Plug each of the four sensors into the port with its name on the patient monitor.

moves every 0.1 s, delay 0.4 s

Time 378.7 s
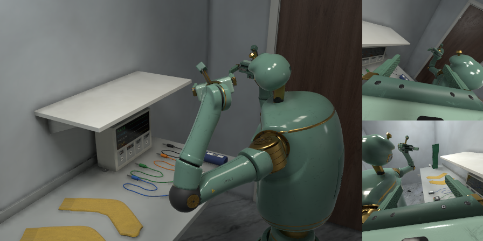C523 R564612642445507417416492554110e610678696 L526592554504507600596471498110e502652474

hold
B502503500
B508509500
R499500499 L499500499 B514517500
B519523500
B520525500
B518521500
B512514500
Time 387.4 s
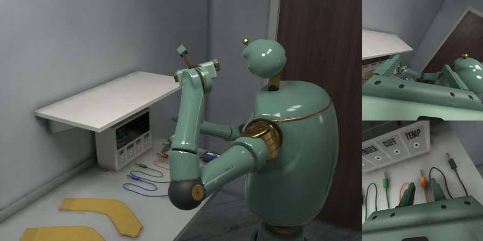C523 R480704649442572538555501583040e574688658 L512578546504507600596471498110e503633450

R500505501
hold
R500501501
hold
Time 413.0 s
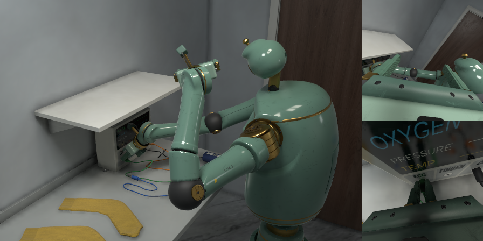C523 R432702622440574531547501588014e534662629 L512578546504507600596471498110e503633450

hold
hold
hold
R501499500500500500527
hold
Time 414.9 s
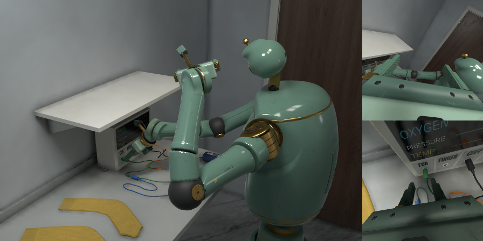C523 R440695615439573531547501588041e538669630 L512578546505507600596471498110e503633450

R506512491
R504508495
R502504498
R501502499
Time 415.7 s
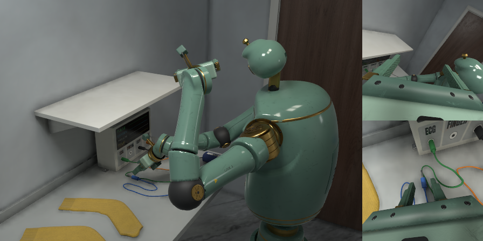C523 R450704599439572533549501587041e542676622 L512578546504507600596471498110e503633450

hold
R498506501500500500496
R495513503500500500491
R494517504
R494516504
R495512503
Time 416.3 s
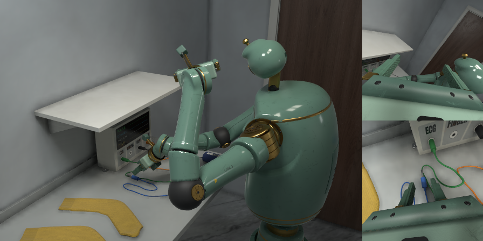C523 R450704598439572533549501587039e542676622 L512578546504507600596471498110e503633450

R497508502
R499504501
R500502501
hold
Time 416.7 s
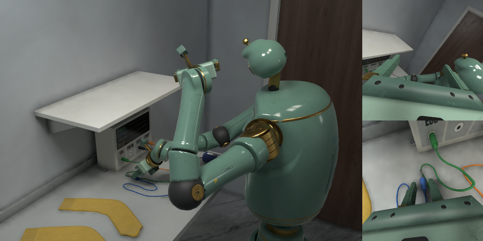C523 R448711600440572533549501587032e542675621 L512578546504507600596471498110e503633450

hold
R500499500500500500468
hold
hold
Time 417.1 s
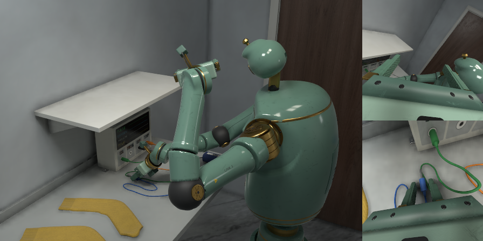C523 R447713600440572533549501587032e541675621 L512578546504507600596471498110e503633450

hold
hold
hold
hold
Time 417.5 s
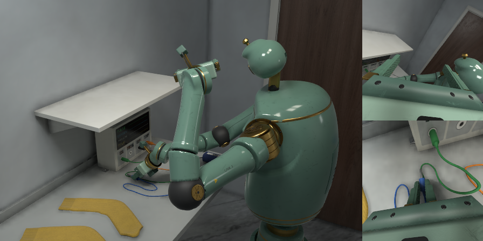C523 R447713600440572533549501587014e541675621 L512578546504507600596471498110e503633450

R501492501
R502482502
R502470504
R503463507
R504465519
R506473533
R506485544501500500500
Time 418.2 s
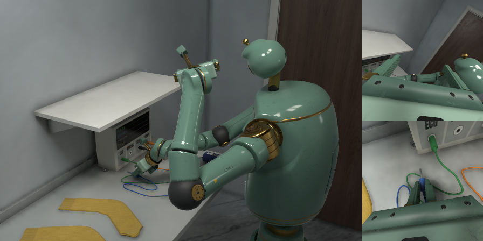C523 R447710601440572533549501587014e541675622 L512578546504507600596471498110e503633450

R506495547501499500500
R505503543
R503508537
R501512526
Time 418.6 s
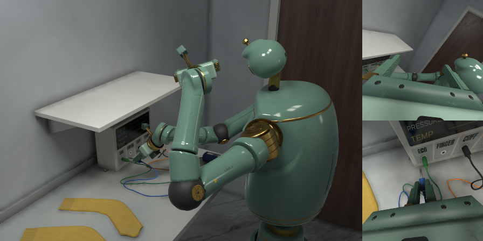C523 R449695611439572533549501587014e542674628 L512578546505507600596471498110e503633450

R499514517
R498512510
R498508506
R499504502
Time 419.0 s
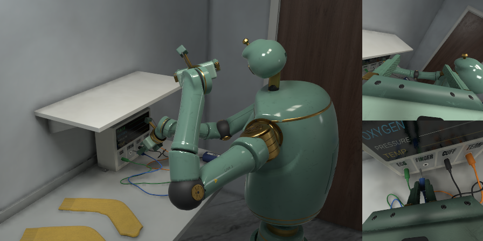C523 R450697628439572533548500588014e546676640 L512578546504507600596471498110e503633450

R500502501
hold
hold
hold
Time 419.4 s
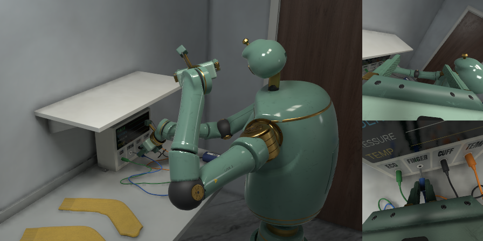C523 R449702631439572533548500588014e548676643 L512578546504507600596471498110e503633450

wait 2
R499500500
R498500501500499500500
R496500502
R496500503500499500500
R496500503
R496499503
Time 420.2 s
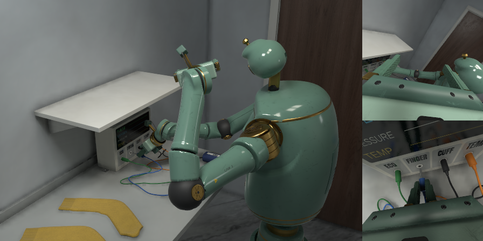C523 R449703632439572533548500588014e548676643 L512578546504507600596471498110e503633450

R496499503
R496499502
R495499503500500501500
R495499503
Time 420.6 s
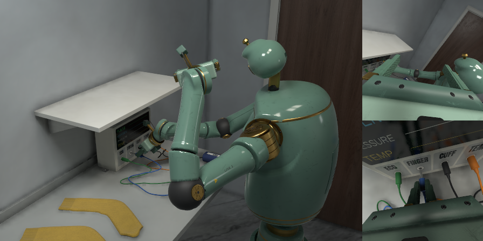C523 R447703633439572532547500588014e547675644 L512578546504507600596471498110e503633450

R496499503
R496499503
R494499504
R494499504
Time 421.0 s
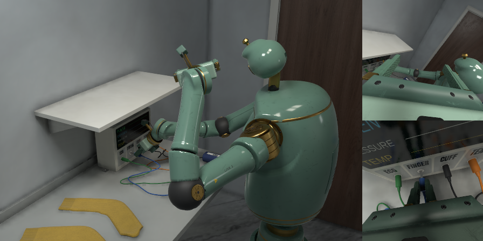C523 R445703634439573532547500588014e546673644 L512578546504507600596471498110e503633450

R495499503
R494499504
R493499504
R492499505
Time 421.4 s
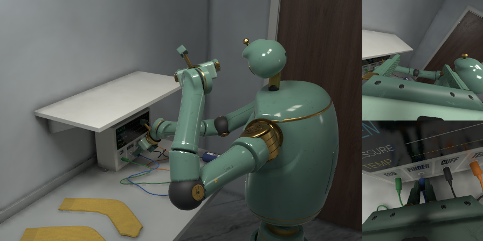C523 R444703635439572532547500588014e545672643 L512578546504507600596471498110e503633450

R490499506
R490499506
R493499504
hold
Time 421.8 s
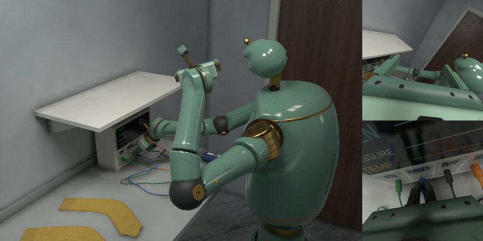C523 R443703635440573532547500588014e544671643 L513578546504507600596471498110e503633450

R497499503
R498499502
R500499501
R501499499
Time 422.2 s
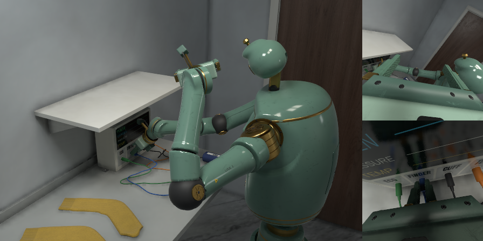C523 R441703636440573532547500588014e542669642 L512578546504507600596471498110e503633450

R502499499
hold
hold
R501499500
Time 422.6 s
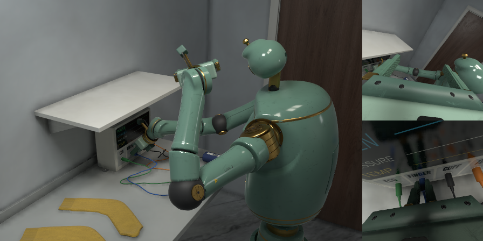C523 R441703636439573532547500588014e543670643 L512578546504507600596471498110e503633450

hold
hold
hold
R501499500500500500526
hold
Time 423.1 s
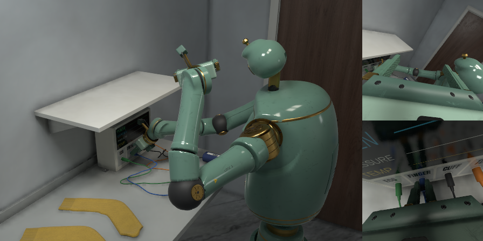C523 R441703636439572532547500588014e543670643 L512578546504507600596471498110e503633450

hold
hold
hold
hold
R505492497
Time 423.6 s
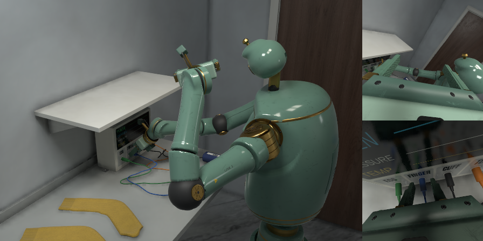C523 R441703636439572532547500588040e543670643 L512578546504507600596471498110e503633450

R511484493
R520476488
R527473485
R531474483
R531479482
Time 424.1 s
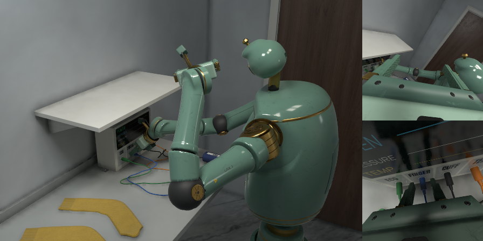C523 R442701636438572532547501588040e543670643 L512578546504507600596471498110e503633450

R528484484
R522488487
R516492491
R510495494
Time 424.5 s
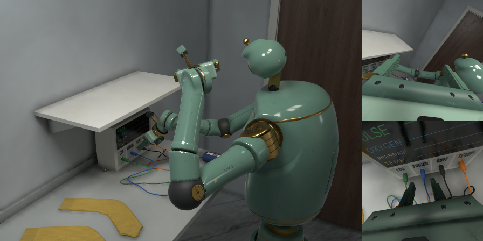C523 R452691630438572532546501589040e547675645 L512578546505507600596471498110e503633450

R506496497
hold
hold
hold
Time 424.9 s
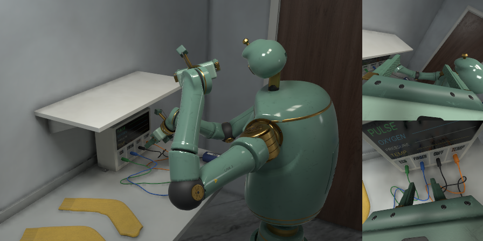C523 R461686625438572532547501589040e551679642 L512578546505507600596471498110e503633450

hold
hold
hold
hold
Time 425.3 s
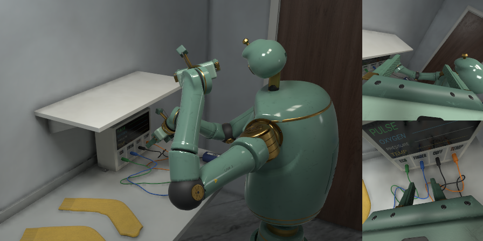C523 R463685624438572532547501588040e551680641 L512578546504507600596471498110e503633450

hold
hold
hold
hold
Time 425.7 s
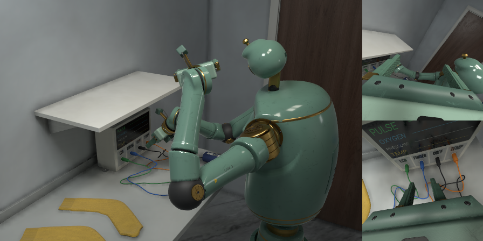C523 R463685624438572532547501588040e551680641 L512578546504507600596471498110e503633450

hold
hold
hold
hold
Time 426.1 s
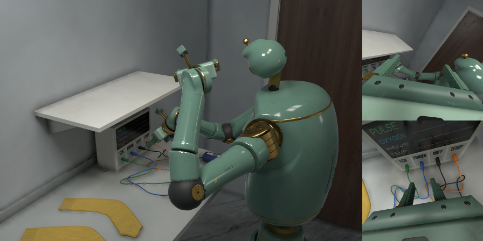C523 R463685624438572532547501588040e551680641 L512578546504507600596471498110e503633450

done
